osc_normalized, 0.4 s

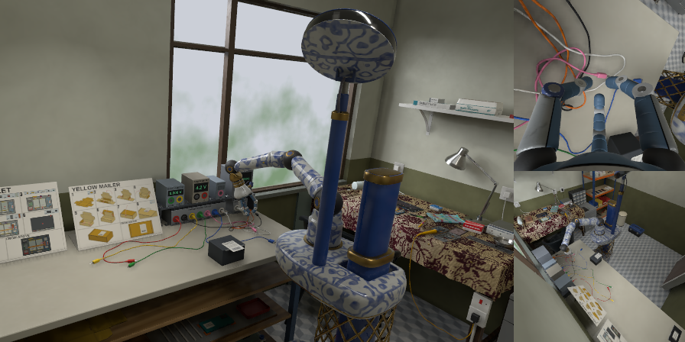R 575 -15 99, -29 -32 -90, -94 25 22, 24, tips 0 -20 147, 17 10 147, -18 10 147. Base. Camera -876 1141 818, 75 -61 -26, -61 -79 9

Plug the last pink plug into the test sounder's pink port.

[-0.080, -0.020, -0.012, 0.108, -0.134, -0.407, 0.65, 0.000, 0.000, 0.000, 0.000, 0.000, 0.000, 0.000, 0.000, 0.000, 0.000, 0.000, 0.000]
